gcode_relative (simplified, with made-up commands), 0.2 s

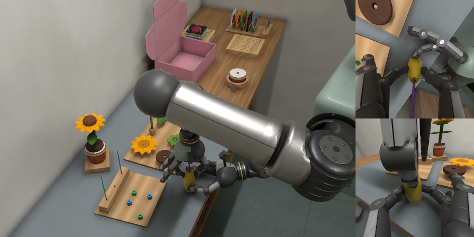R 469 83 36, 75 64 -17, 65 -76 0, 27, tips 0 -26 145, 23 78 145, 0 19 143, -23 78 145. L 474 87 74, 1 -1 -100, -82 -58 0, 22, tips 0 21 143, 23 -89 140, 0 -19 145, -23 -84 143. Base. Camera -27 843 1061, 45 -62 -64, -82 -57 -2

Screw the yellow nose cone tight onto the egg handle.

T1 G91 G1 X0.0 Y0.0 Z0.0 A0.0 B0.0 C0.0 S11.9
T2 G91 G1 X0.1 Y0.1 Z-0.8 A0.4 B-0.2 C2.4 S8.2
T2 M100 (thumb) 0.0 22.7 11.5
T2 M100 (middle) 0.0 -32.7 21.3
